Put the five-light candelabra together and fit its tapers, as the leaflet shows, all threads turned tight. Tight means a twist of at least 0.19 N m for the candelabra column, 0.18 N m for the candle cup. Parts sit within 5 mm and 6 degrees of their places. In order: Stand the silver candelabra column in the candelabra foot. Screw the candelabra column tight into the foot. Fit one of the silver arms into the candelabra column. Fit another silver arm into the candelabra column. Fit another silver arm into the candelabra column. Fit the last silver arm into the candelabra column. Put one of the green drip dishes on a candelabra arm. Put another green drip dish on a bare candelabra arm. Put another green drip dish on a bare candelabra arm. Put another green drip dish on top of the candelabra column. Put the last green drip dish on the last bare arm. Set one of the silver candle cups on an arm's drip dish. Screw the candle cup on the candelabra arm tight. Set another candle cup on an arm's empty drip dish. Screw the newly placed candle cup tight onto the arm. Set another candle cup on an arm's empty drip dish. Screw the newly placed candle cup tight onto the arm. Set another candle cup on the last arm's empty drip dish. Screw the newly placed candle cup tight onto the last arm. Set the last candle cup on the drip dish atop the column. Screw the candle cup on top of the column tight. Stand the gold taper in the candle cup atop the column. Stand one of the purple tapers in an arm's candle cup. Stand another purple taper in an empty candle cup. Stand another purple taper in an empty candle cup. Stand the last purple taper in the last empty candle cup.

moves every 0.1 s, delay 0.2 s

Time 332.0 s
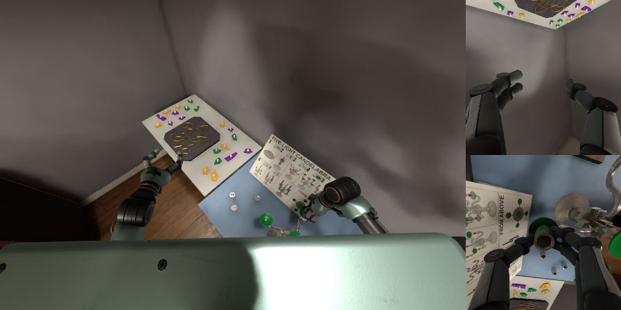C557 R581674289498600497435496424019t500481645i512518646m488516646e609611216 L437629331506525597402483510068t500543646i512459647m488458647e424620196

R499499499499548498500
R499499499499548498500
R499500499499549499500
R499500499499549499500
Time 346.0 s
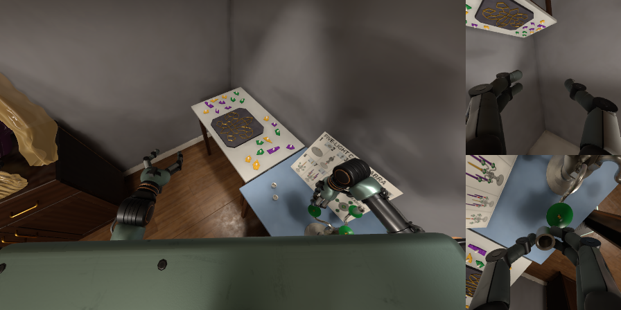C557 R588665298500600498478498403019t500482645i512518646m488519646e616607227 L437629331506525597402483510068t500543646i512459647m488458647e424620196

R494502487499479501500
R497501492499487500500
R498501496499494500500
R499500498
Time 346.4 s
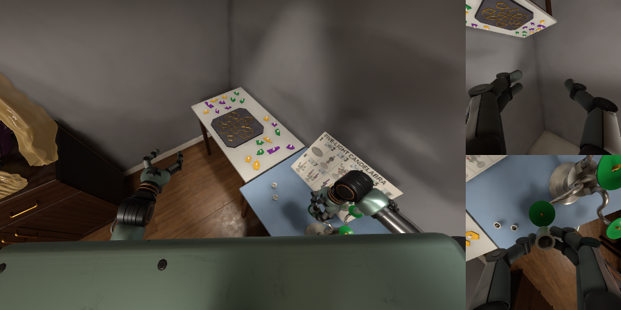C557 R584665289500600497523497403019t500482645i512518646m488519646e622599221 L437629331506525597402483510068t500543646i512459647m488458647e424620196

R499499499500499500500
hold
hold
hold
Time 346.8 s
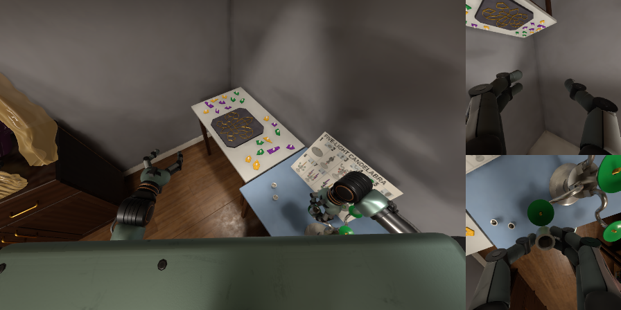C557 R584665288500600497526497403019t500482645i512518646m488519646e622599220 L437629331506525597402483510068t500543646i512459647m488458647e424620196

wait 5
R499500500
hold
hold
hold
R506501503501500500500
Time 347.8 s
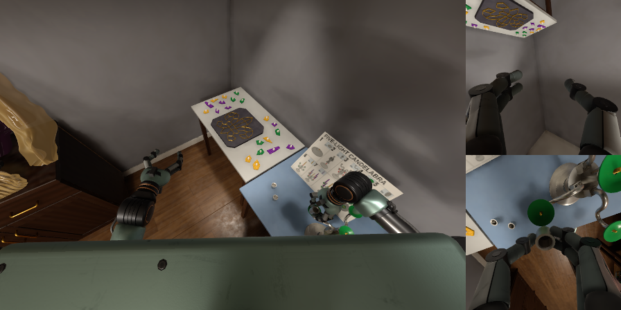C557 R584666288500600497526497403019t500482645i512518646m488519646e621600220 L437629331506525597402483510068t500543646i512459647m488458647e424620196

R512503506
R515506507
R513509507
R507508504
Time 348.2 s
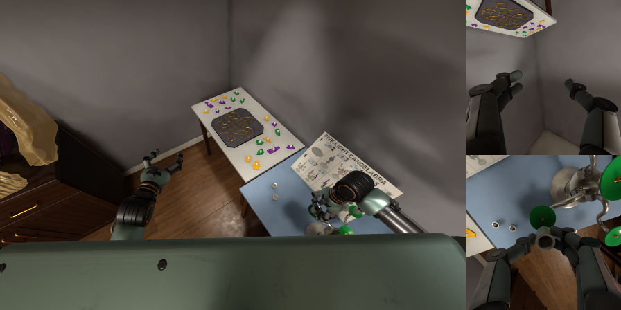C557 R588667290500600498526498403019t500482645i512518646m488519646e624596222 L437629331506525597402483510068t500543646i512459647m488458647e424620196

R502506501
R500504499t500514495m500486495
hold
R499500499
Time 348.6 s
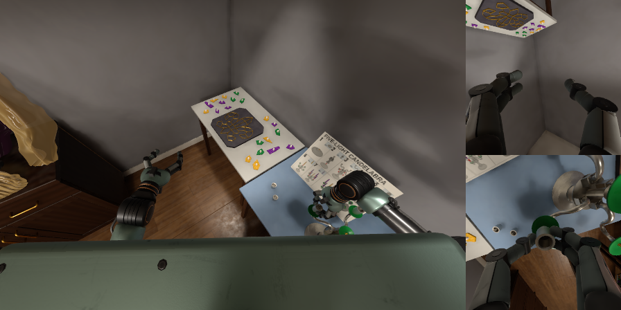C557 R590670291500600497526498403019t500482645i512518646m488519646e623597222 L437629331506525597402483510068t500543646i512459647m488458647e424620195

Ri500489496m500487495
hold
hold
R499500500
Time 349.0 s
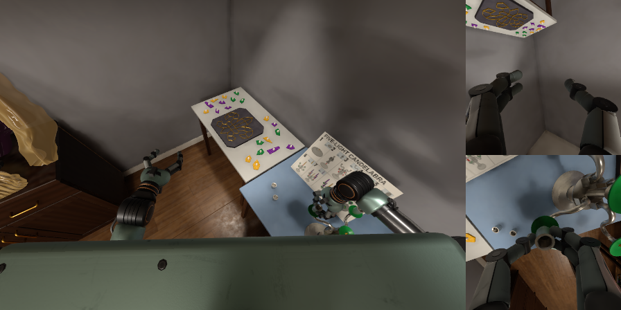C557 R590671291500600498526498403019t500482645i512517646m488518646e622598222 L437629331506525597402483510068t500543646i512459647m488458647e424620196

R500501499
R500502499
R500503499
R499503499
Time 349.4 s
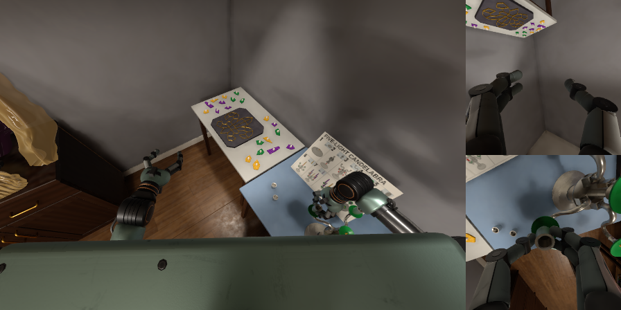C557 R590671291500600498526498403019t500482645i512517646m488518646e622599222 L437629331506525597402483510068t500543646i512459647m488458647e424620196

R499502499
R499502500
R500503500
R499499500
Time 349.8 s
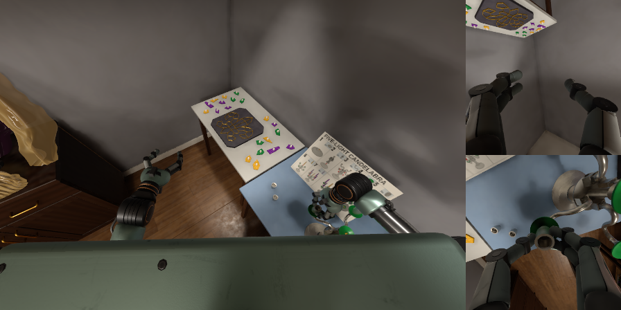C557 R590673291500600498526498403019t500482645i512517646m488518646e621600221 L437629331506525597402483510068t500543646i512459647m488458647e424620196

hold
R500499500
hold
hold
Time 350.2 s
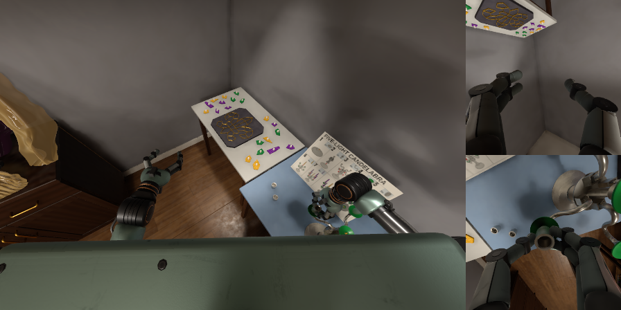C557 R590673291500600498526498403019t500482645i512517646m488518646e620601221 L437629331506525597402483510068t500543646i512459647m488458647e424620196

hold
R499500500500506500500
R499501500500514500500
R500500500500531500500
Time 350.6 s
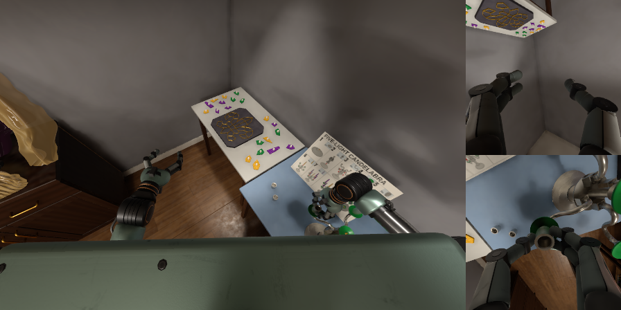C557 R590673291500600498525498403019t500482645i512517646m488518646e621600221 L437629331506525597402483510068t500543646i512459647m488458647e424620196

R500500500500547499500
R500500499500555499500
R500500499500557499500
R500500499500557499500
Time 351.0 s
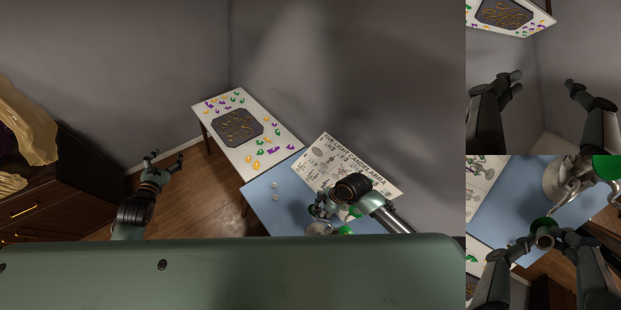C557 R590673291499600498474498403019t500482645i512517646m488518646e621600221 L437629331506525597402483510068t500543646i512459647m488458647e424620196

R500500499499557498500
R500500498499556498500
R500500498500558499500
R499500498500558499500
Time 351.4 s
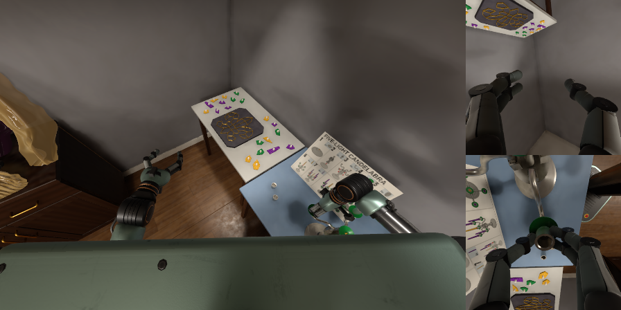C557 R591673291500600498412499453019t500482645i512517646m488518646e622599221 L437629331506525597402483510068t500543646i512459647m488458647e424620196

R499500498500558499500
R499500498500556499500
R499500498500558499500
R498500499500556499500
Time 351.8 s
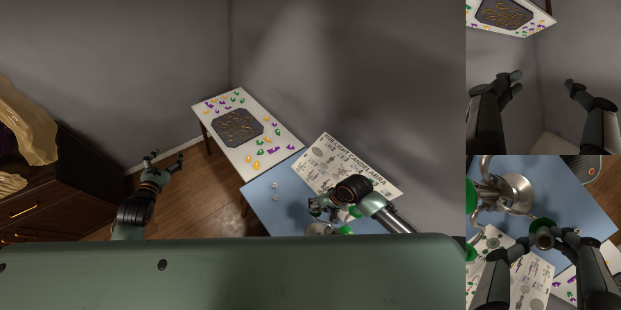C557 R590673290500600498406500534019t500482645i512517646m488518646e622598220 L437629331506525597402483510068t500543646i512459647m488458647e424620196

R498500499500556499500
R498500499500557499500
R498500499500557499500
R498500500499557499500
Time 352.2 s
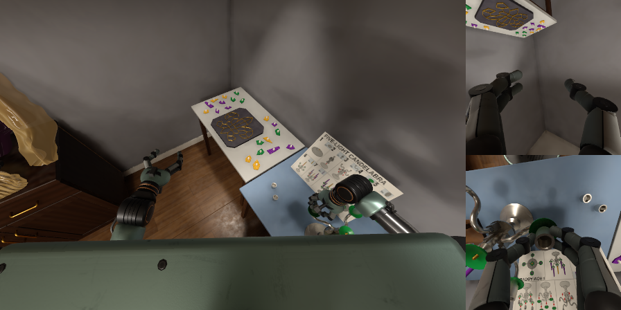C557 R590673290500600498461502592019t500482645i512517646m488518646e621599220 L437629331506525597402483510068t500543646i512459647m488458647e424620196

R498501500499557499500
R498501500500558499500
R498500500500557498500
R498500500500557499500
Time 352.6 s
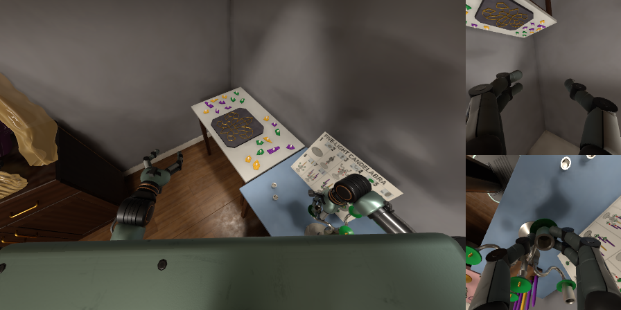C557 R590673290500600497541503591019t500482645i512517646m488518646e620601220 L437629331506525597402483510068t500543646i512459647m488458647e424620196

R499501501500557499500
R499500501500558499500
R499500501500558499500
R499501501500556499500
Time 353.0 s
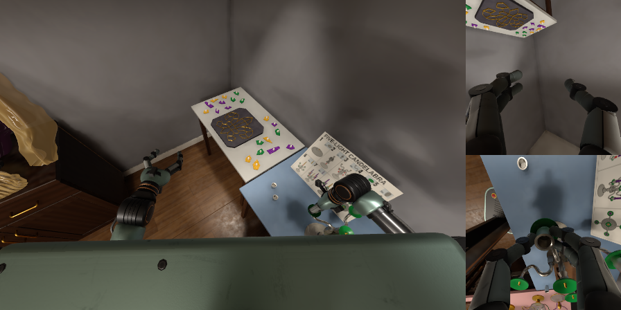C557 R589673291500600497598501521019t500482645i512517646m488518646e619602220 L437629331506525597402483510068t500543646i512459647m488458647e424620196

R500500501500557499500
R500500501500557499500
R500501501500553499500
R500500501500535499500
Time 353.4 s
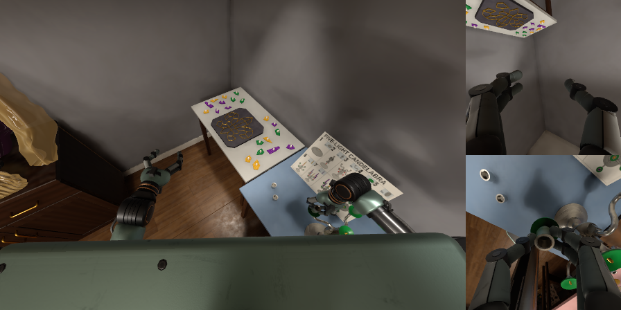C557 R590673291500600497588499452019t500482645i512517646m488518646e619602221 L437629331506525597402483510068t500543646i512459647m488458647e424620196

hold
R499500500500502500500
hold
Rt500512496i500493498m500491497
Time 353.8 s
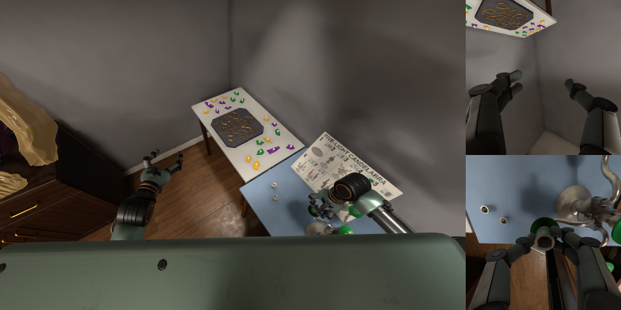C557 R590673291500600497561498421019t500482645i512517646m488518646e620602221 L437629331506525597402483510068t500543646i512459647m488458647e424620196

Rt500504498i500497499m500497499
R500500499500499500500t500499500i500501500m500501500
R500500498t500498500i500502500m500502500
R500500498500498500500t500497500i500503500m500503500
Rt500496500i500504500m500504500
R499500499500495500500t500495500i500505500m500505500
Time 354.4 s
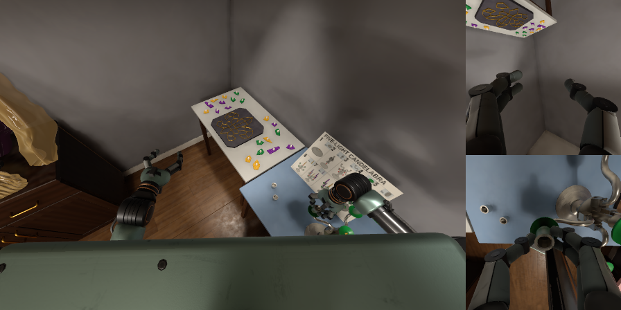C557 R590673291500600497561498421022t500480646i512519646m488520646e620601220 L437629331506525597402483510068t500543646i512459647m488458647e424620196

R499499500500478501500m500502501
R499499500500458501500t500498500
R500499500501448501500
R500499500501446501500
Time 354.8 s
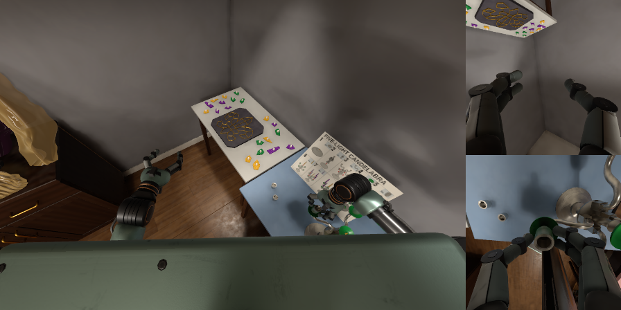C557 R590673291499600497572498430032t500475646i512523646m488524646e620601220 L437629331506525597402483510068t500543646i512459647m488458647e424620196

R500499499500446501500
R499499499500446501500
R499499499500446502500
R499499499500445502500m500501500
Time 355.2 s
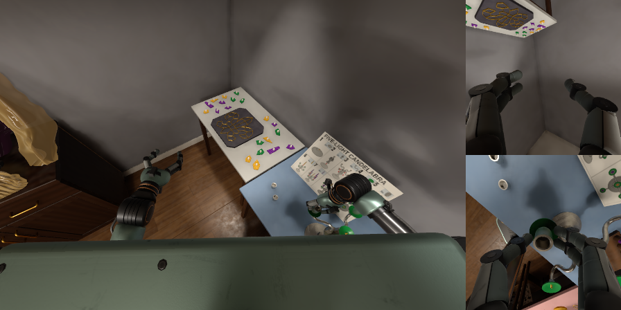C557 R590673291500600497600500499033t500474646i512524646m488524647e620601220 L437629331506525597402483510068t500543646i512459647m488458647e424620196

R500500500500447501500
R500500500500447501500
R499499500500446501500
R499499499500447501500
